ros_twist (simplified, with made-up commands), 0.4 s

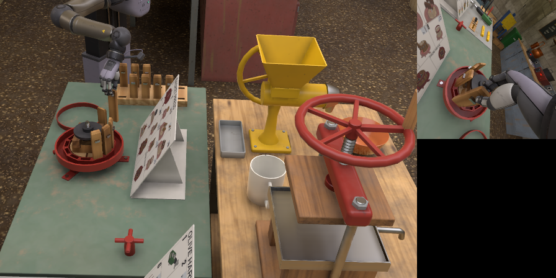R 358 -558 253, 0 2 -100, 5 -100 -2, 10, tips 13 28 105, 20 50 105, 6 50 105, -8 34 54. Base. Camera 1346 -1772 1225, -35 72 -60, 88 47 6

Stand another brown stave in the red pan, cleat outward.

twist: {linear: {x: 0.025, y: -0.051, z: 0.006}, angular: {x: 0.00, y: 0.00, z: -0.93}}
gripper: {position: 0.000}
thumb: {thumb_x: 0.000, thumb_y: 0.000, thumb_z: 0.000}
index: {index_x: 0.000, index_y: 0.000, index_z: 0.000}
middle: {middle_x: 0.000, middle_y: 0.000, middle_z: 0.000}
ring: {ring_x: 0.000, ring_y: 0.000, ring_z: 0.000}
cmd_vel: {linear: {x: 0.000, y: 0.000}, angular: {z: 0.000}}
